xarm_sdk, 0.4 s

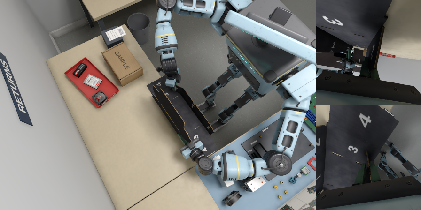R 442 -133 870, -11 22 -97, -73 -68 -7, 13. L 566 133 886, 2 -93 -37, 100 2 0, 2. Base. Camera 789 270 1958, -18 -31 -94, -87 50 0
right.set_servo_cartesian([441.9, -132.7, 869.8, -175.8, 13.3, -46.3])
right.set_gripper_position(98)
left.set_servo_cartesian([565.9, 132.6, 886.0, -179.2, 68.4, 92.0])
left.set_gripper_position(18)
base.move(0.0, 0.0, 0.0)

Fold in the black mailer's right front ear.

right.set_servo_cartesian([458.8, -102.8, 871.1, -180.1, -1.4, 0.5])
right.set_gripper_position(97)
left.set_servo_cartesian([565.0, 132.8, 884.1, -180.0, 67.7, 90.9])
left.set_gripper_position(0)
base.move(-0.2, 0.0, 0.0)
